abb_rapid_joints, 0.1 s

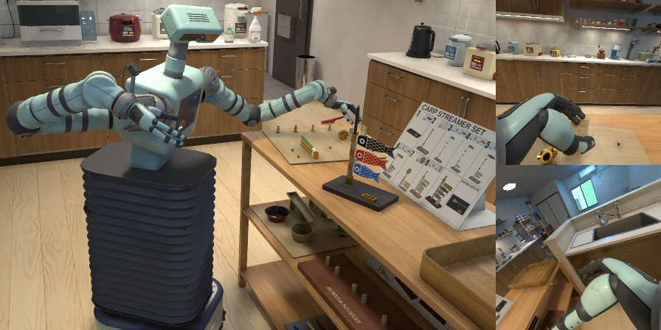R joints -65 53 100 131 128 -56 99, 296 -478 343, 72 57 -39, 53 -82 -21, 81, tips 13 -10 103, 18 89 104, 3 90 105. L joints 35 47 18 86 55 -73 86, 650 499 110, 61 -41 -67, -56 -83 -1, 30, tips 13 -18 105, 20 -61 105, 5 -61 106. Torso joints 167. Base. Camera 748 -1523 732, -24 89 -39, 96 27 3
T_ROB_R: MoveAbsJ [-65.1,52.7,100.2,130.7,127.7,-56.1,99.1], vmax, fine, tool0;
T_ROB_R: g_MoveTo 80.6;
T_ROB_R: Set_thumb [12.6,-10.3,103.3];
T_ROB_R: Set_index [17.8,89.0,104.3];
T_ROB_R: Set_middle [3.4,89.6,105.3];
T_ROB_L: MoveAbsJ [35.2,46.7,17.7,85.5,55.2,-73.1,85.7], vmax, fine, tool0;
T_ROB_L: g_MoveTo 29.8;
T_ROB_L: Set_thumb [12.5,-18.2,104.5];
T_ROB_L: Set_index [20.1,-60.6,105.5];
T_ROB_L: Set_middle [5.3,-60.6,105.5];
Set_torso [166.7];
Set_base [0.0,0.0,0.0];

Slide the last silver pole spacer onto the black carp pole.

T_ROB_L: MoveAbsJ [32.7,49.5,20.9,78.7,60.0,-67.0,76.1], vmax, fine, tool0;
T_ROB_L: g_MoveTo 29.7;
T_ROB_L: Set_thumb [12.6,-17.6,104.6];
T_ROB_L: Set_index [20.1,-60.5,105.5];
Set_base [0.1,-0.1,0.0];
